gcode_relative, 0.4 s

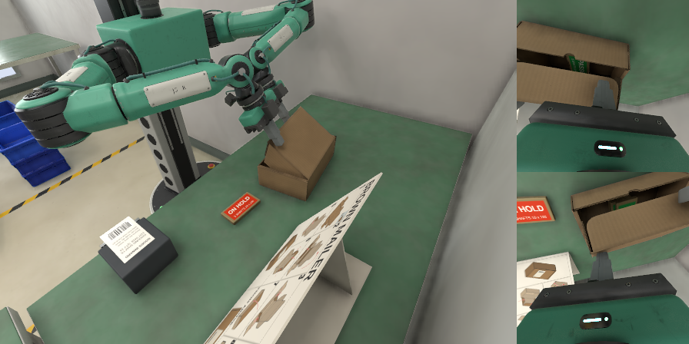R 668 -160 946, 41 19 -89, -8 98 18, 0. L 605 1 906, 57 4 -82, -8 100 -1, 0. Base. Camera 970 -647 1339, -46 59 -66, 82 56 -7

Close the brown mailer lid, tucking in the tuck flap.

T1 G91 G1 X-7.9 Y-0.9 Z-12.2 A0.0 B0.0 C0.0 S4.1
T2 G91 G1 X-3.7 Y-0.6 Z-15.1 A0.0 B0.0 C0.0 S1.2
